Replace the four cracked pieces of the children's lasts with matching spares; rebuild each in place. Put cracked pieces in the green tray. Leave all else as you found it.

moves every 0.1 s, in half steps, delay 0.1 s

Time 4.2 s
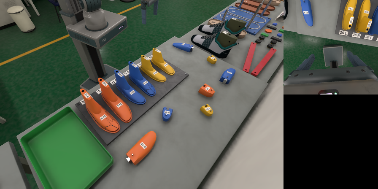C554 R511594449500600500447500415110e438498481

hold
B504500496
B514500486
B528499472
B541498457
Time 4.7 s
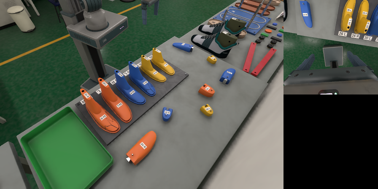C554 R512593445501600500445500416110e440498480

R502502494 B552497447
B560497441
B565496437
B566496435
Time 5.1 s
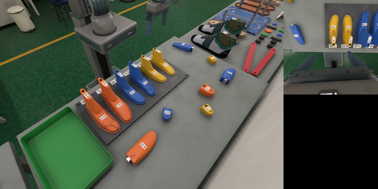C554 R519594416501600500433500426110e451498464

R498500499 B564496437
B558497445
B549498453
B537498463
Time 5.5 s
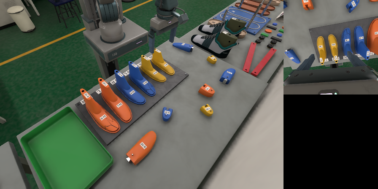C554 R522594382500600500421500438110e464498440

B524499476
R499498504 B510499490
R500498504
hold
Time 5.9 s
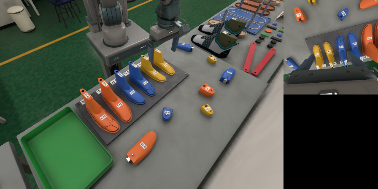C554 R521594371500600500418501443110e468498429

hold
hold
hold
hold
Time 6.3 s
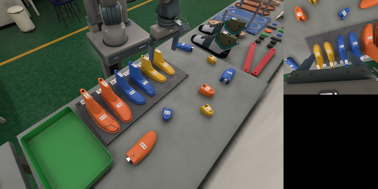C554 R521594372501600500418500443110e468498430

R466508483500498500460 B500500500
R431514467500496500460
R408520456500496500460
R404520454500494500474
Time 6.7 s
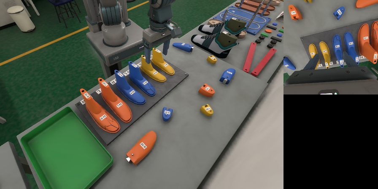C554 R512596367501600500419501442070e466497430

R402522454500494500500
R400520453500494500500
R402520454499494502500
R403522452499494502500
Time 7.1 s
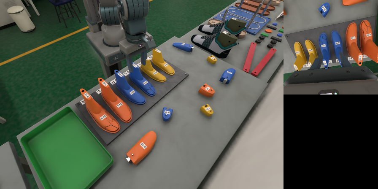C554 R492600357501600500421501438054e462498428

R403522452
R403522452500496500500
R402522454500494500500
R402522454500494500500
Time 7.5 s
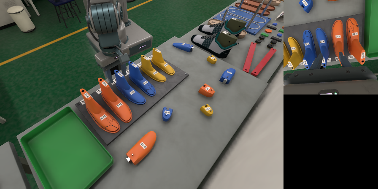C554 R472604348501600500424501436054e457500421

R402520454499494502500
R404520454499494502500
R409520454
R419518460500496500500
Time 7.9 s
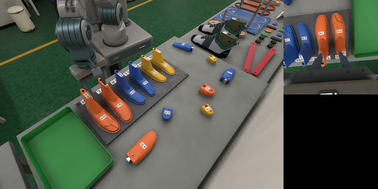C554 R452609338500600500426500432054e451503413

R449512476
R480504490
hold
hold
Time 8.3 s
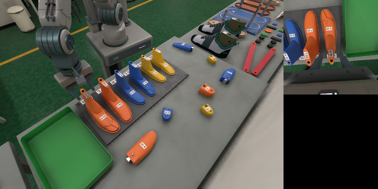C554 R443611334500600500427500431054e446507408

hold
R503524499e492508488
R503548497
R501554496
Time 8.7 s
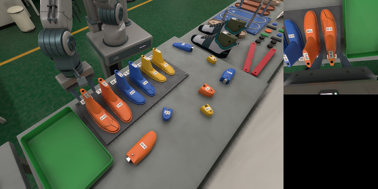C554 R444614333500600500427500431054e446507407

R503538499
R502518501
hold
hold
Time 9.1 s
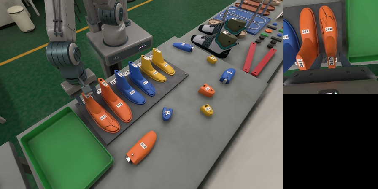C554 R444621333500600500427500431054e445510403

R500500500500500500460
R500500500500500500460
R500500500500500500460
hold
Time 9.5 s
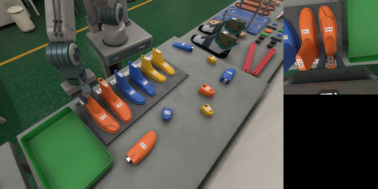C554 R444621333500600500427500431029e445510403

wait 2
R500498500
R500496500
hold
R500494500
R499494502
R497492501
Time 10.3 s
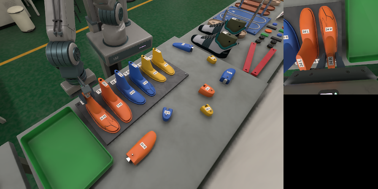C554 R444620333500600500427500431029e445510403

hold
R500490500
R500480500
R500468500
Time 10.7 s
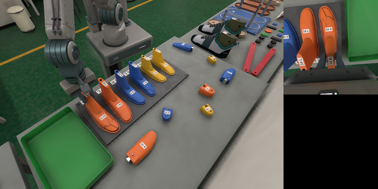C554 R443619333500600500427500431029e445509404

R500474500
R500488500
hold
hold
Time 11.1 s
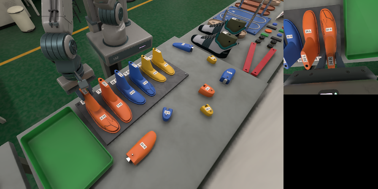C554 R443615333500600500427500431029e445508406

R537500488
R575500473
R602502463
R608502460
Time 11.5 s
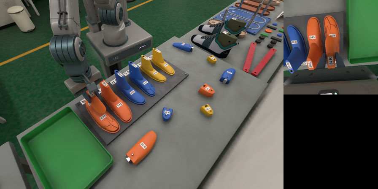C554 R450615331500600500427500431029e448509404

R610502461
R611500462
R611502462
R610502461
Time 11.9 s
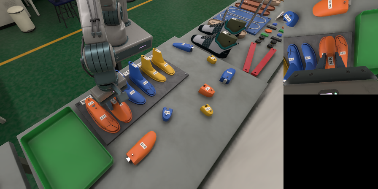C554 R473615322500600500427500431029e457513397

R610504459
R610504459
R610510461498498499500
R609514463
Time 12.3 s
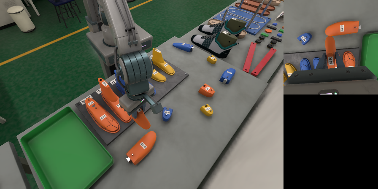C554 R498616313500600501427501431029e467521389

R607522462
R604532463
R590552468
R570564475
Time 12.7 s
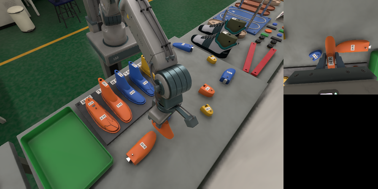C554 R520622306500600500428500431029e480534380

R537558487
R513540494
R500520500
R497508501500500500520
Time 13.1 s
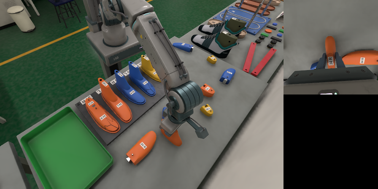C554 R527632303501600500428500431029e487545376

hold
hold
hold
hold
hold
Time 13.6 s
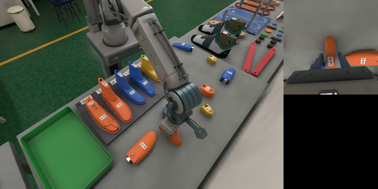C554 R527633303500600500428500431049e487546375

R498468499
R493436502
R462430509
R426450519500500500522
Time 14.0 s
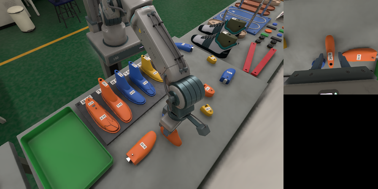C554 R526625303501600500428500430049e486543377

R401474522e435438524
R396490526e436446522
R396504526e440454522
R397508527e445460521
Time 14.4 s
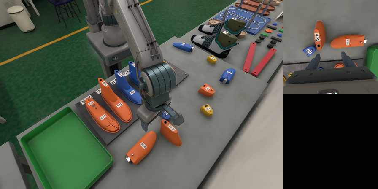C554 R506620308500600500428500430071e475530382

R396510526
R396514526
R396516526502498501500
R397516527
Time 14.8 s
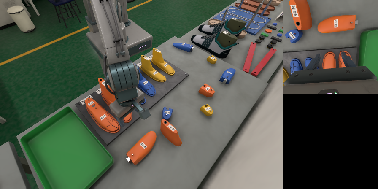C554 R485623313500600500428500431071e463523386

R397514527
R398514525
R405514523
R417512519
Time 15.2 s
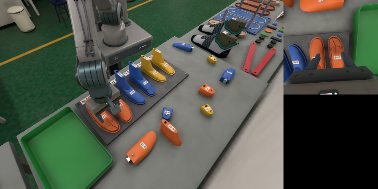C554 R467626318500600500429500430071e453519390

R450508513
R481502505
hold
hold
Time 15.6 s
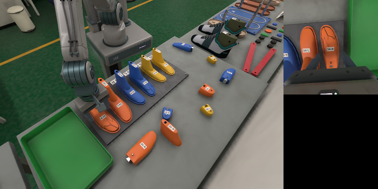C554 R455627321500600500429500430071e448518392

R500500500
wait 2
R500522500
R498542499
R500548500
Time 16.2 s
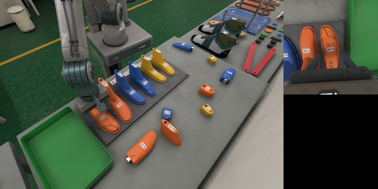C554 R455629321500600500429500430071e448519391

R500534500
R501518503
hold
R500500500
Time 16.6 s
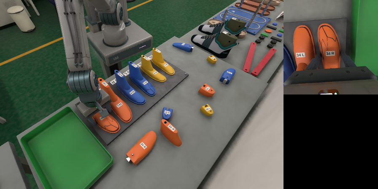C554 R455636321500600500429500430071e448522388

hold
R500500500500500500460
R500500500500500500460
R500500500500500500460
R500498500500500500490
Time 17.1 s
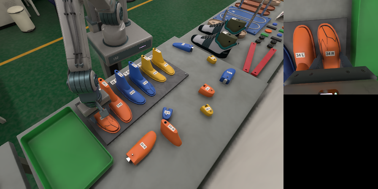C554 R455636321500600500429500430057e448522388

R500498500500500500490
R500500500500500500490
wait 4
R500498500
R500496500
R500494500501500503500
R500492500
R500490500
R500488500
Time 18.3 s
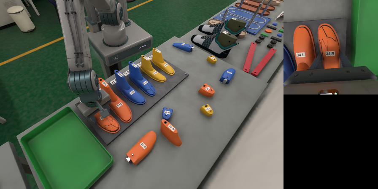C554 R455636321499600501429500430057e449522388

R500486500
R500484500
hold
hold
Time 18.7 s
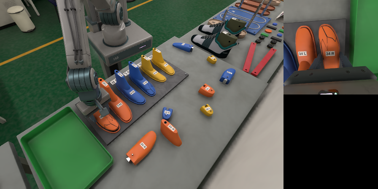C554 R455633321499600501429500430057e449521389

hold
R500482500
R498462499
R487450490
